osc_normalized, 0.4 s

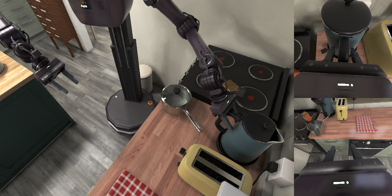R 473 -4 270, 20 80 -57, 97 -24 0, 50. L 433 688 151, 35 61 -71, 87 -50 0, 50. Camera 820 444 762, -57 -18 -80, -24 97 -5

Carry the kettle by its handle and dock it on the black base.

[0.000, 0.000, 0.000, 0.000, 0.000, 0.000, 0.08, -0.064, -0.111, 0.130, 0.000, 0.000, 0.000, 0.10]
